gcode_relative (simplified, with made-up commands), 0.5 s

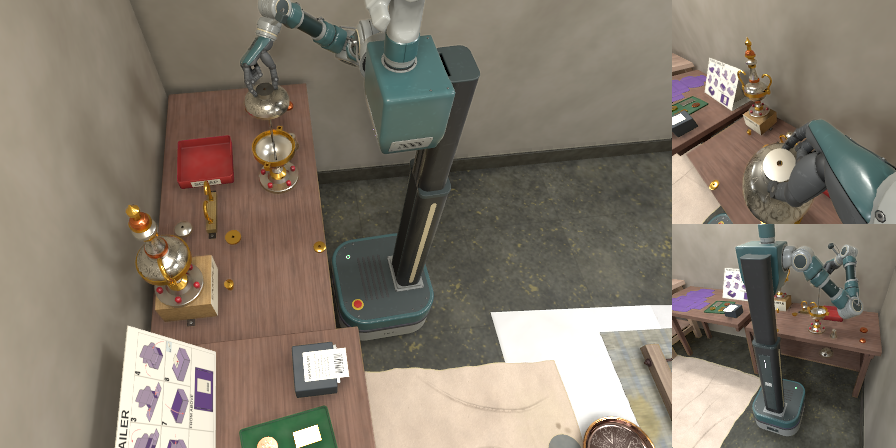R 366 -223 1142, -18 54 -82, 95 30 -1, 30, tips 15 16 124, 16 76 126, 6 45 62, -10 43 56, -22 42 51. Base. Camera 345 866 2165, -9 -51 -86, -99 17 0

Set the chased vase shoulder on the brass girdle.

G91 G1 X0.2 Y0.5 Z-31.6 A0.0 B0.0 C0.0 S14.5
